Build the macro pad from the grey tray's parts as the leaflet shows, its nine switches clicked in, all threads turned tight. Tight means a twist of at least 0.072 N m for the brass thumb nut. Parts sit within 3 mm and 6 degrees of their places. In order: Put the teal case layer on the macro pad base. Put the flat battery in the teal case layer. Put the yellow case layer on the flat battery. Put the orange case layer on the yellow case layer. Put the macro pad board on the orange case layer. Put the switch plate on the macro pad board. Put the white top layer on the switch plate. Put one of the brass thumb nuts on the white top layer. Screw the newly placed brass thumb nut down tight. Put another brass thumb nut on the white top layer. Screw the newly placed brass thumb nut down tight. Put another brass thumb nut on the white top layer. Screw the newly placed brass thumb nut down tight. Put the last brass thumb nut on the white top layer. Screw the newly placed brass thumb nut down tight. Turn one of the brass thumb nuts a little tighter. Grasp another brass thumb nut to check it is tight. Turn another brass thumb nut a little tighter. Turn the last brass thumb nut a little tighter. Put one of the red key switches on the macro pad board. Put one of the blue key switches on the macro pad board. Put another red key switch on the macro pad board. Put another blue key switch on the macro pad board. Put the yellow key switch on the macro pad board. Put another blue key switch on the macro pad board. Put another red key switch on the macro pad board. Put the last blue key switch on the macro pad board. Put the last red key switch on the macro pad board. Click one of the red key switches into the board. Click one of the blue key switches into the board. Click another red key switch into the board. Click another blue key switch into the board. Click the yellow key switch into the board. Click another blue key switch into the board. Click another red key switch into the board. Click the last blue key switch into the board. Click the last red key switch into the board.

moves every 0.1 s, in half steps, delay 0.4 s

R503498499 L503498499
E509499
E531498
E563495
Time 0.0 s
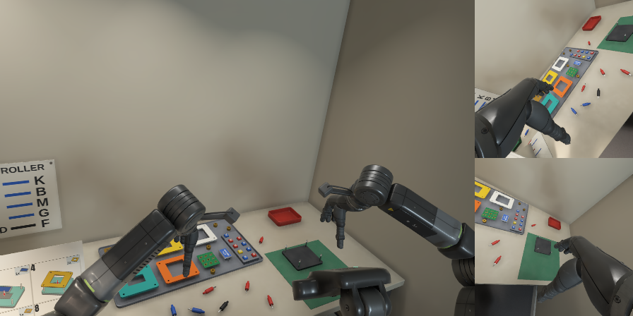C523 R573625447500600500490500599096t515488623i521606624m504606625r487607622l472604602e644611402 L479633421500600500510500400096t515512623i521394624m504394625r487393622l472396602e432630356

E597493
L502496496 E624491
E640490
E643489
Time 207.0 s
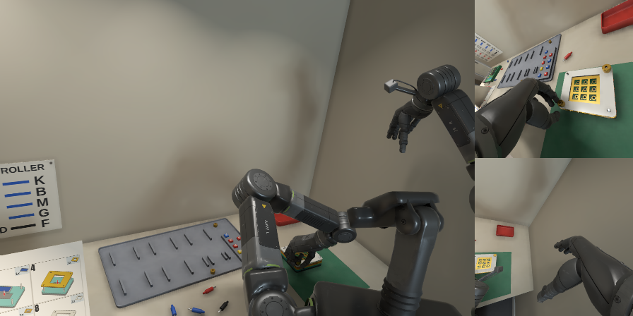C523 R621571488500600500515500599096t515488623i521606624m504606625r487607622l472604602e652576418 L566682481500600500589500454015t513466624i523435625m506437625r490460566l479461559e518605455

L509496518m500501500
L500498513
L477498507i500499500
L466498500m500502499
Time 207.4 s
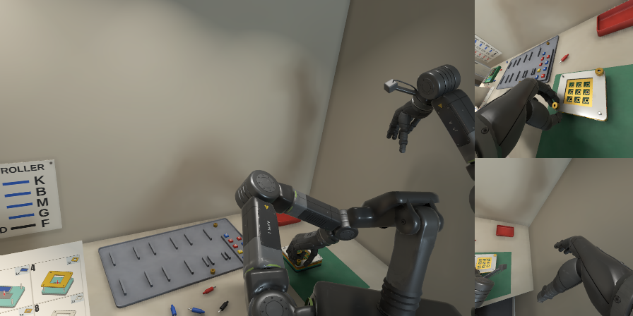C523 R620571488500600500515500599096t515488623i521606624m504606625r487607622l472604602e652576418 L569682484500600500589500454020t515470624i524435625m506435625r490460566l479461559e521606456

L475498492
L490498486
L493498481t497497500
L489498482
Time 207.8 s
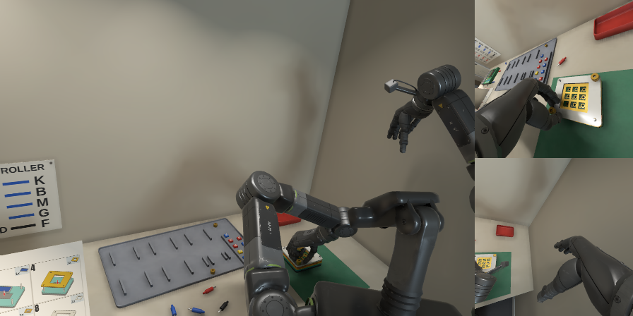C523 R621571488500600500515500599096t515488623i521606624m504606625r487607622l472604602e652576418 L568682487500600500589500454019t515470624i524437626m506436625r490460566l479461559e520607456

L484498485t495495499
L493498481t496493499
L511498472t497492498e515492498
L522498475
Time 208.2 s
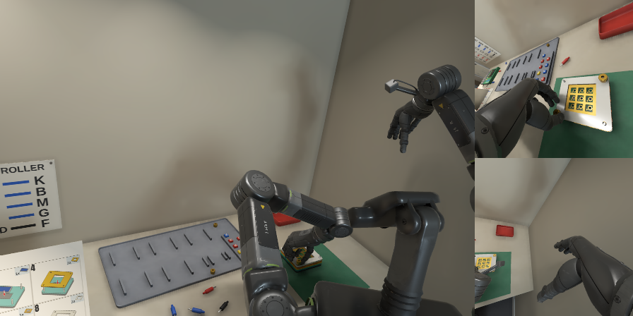C523 R621571488500600500515500599096t515488623i521606624m504606625r487607622l472604602e652576418 L565682486500600500589500454023t518474625i524436626m506437625r490460566l479461559e517606456

L517498493t501500500
L512498508t502503501
L515498513i500501500
L516498515t501502500
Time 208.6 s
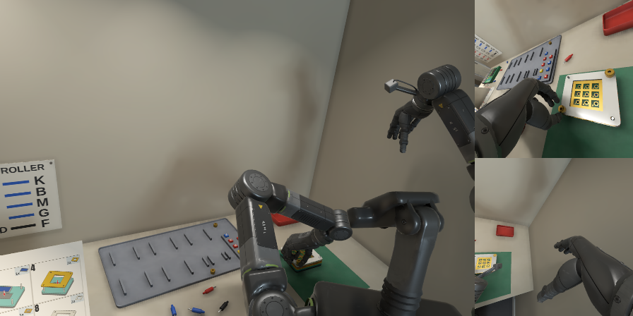C523 R620571488500600500515500599096t515488623i521606624m504606625r487607622l472604602e652576418 L564682482500600500589500454018t513469624i524436626m506437625r490460566l479461559e516605455

L511498520i500503499
L506498521i500504499
L509498518m500501500
L500498513i500499500
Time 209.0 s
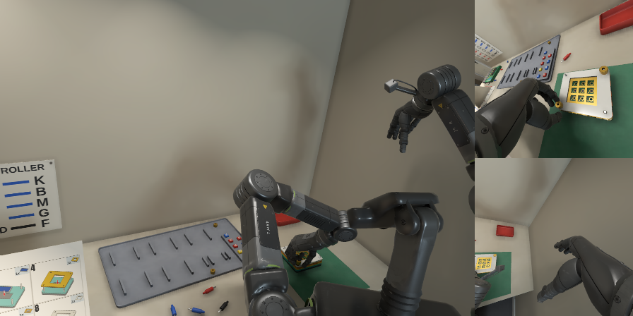C523 R620571488500600500515500599096t515488623i521606624m504606625r487607622l472604602e652577418 L567682482500600500589500455019t515470625i524434626m506437625r490460566l479461559e519605456

L477498507i500499500
L466498502
L475496492
L490496484
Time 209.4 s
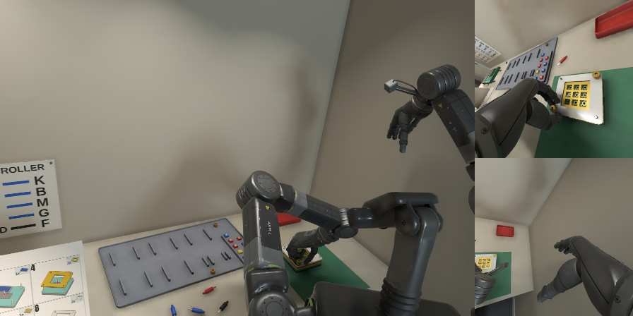C523 R620571488500600500515500599096t515488623i521606624m504606625r487607622l472604602e652577418 L569682486500600500589500455020t515470624i524437625m506435625r490460566l479461559e521606456

L491498481t498497500
L489498482t496496499
L484498485t495495499
L492498491t495493499
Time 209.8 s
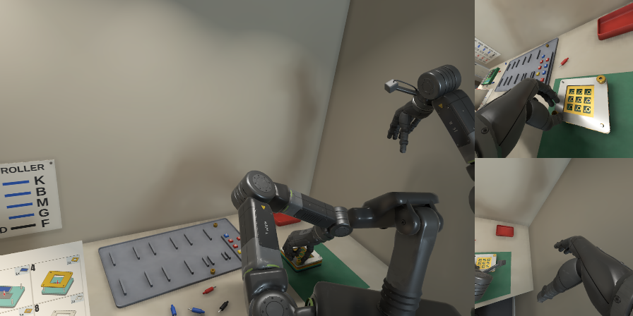C523 R621571488500600500515500599096t515488623i521606624m504606625r487607622l472604602e652577418 L565682487500600500589500454022t517473625i524436625m506436625r490460566l479461559e517606456

L511498497t497492498
L522498503
L516498501t501494499e518498501
L506498500t503497500e509494499
